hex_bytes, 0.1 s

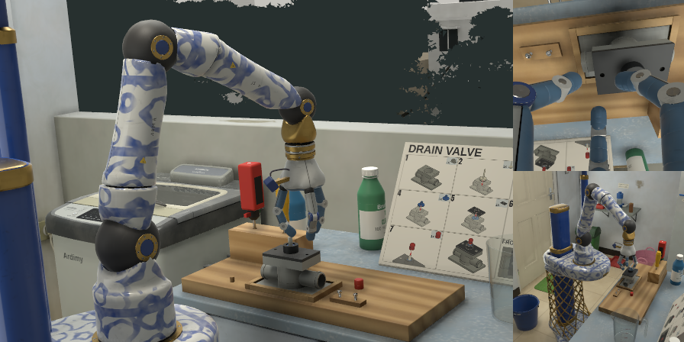R 67 447 1567, 1 100 2, -27 -2 96, 39, tips 0 -27 146, 24 13 146, -24 14 146. Base. Camera 1491, -1 20 98, 100 7 0

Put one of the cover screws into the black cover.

7907318697F78037E4B9E800800800800800800800800800800800800
